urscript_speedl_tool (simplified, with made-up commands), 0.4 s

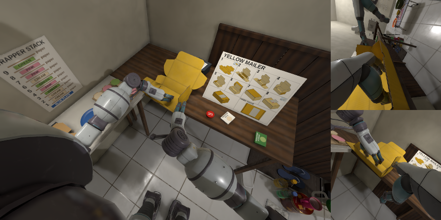R 66 675 340, 8 96 25, 26 -26 93, 119, tips 22 30 154, 31 176 121, 6 189 125. L -8 701 569, 40 76 51, -84 8 54, 74, tips 16 -11 153, 27 -107 154, 6 -105 154. Base. Camera 1521, 0 84 54, 100 0 0

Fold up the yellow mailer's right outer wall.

right: speedl(in_tool([-0.077, -0.167, 0.028, 0.00, 0.00, 0.00]), a=5)
right: rq_move(0)
right: set_thumb([0.000, 0.000, 0.000])
right: set_index([0.027, 0.003, -0.004])
right: set_middle([0.000, 0.000, 0.000])
left: speedl(in_tool([0.000, 0.000, 0.000, 0.00, 0.00, 0.00]), a=5)
left: rq_move(98)
left: set_thumb([0.000, 0.000, 0.000])
left: set_index([0.000, 0.000, 0.000])
left: set_middle([0.000, 0.000, 0.000])
set_base([0.000, 0.000, 0.000])
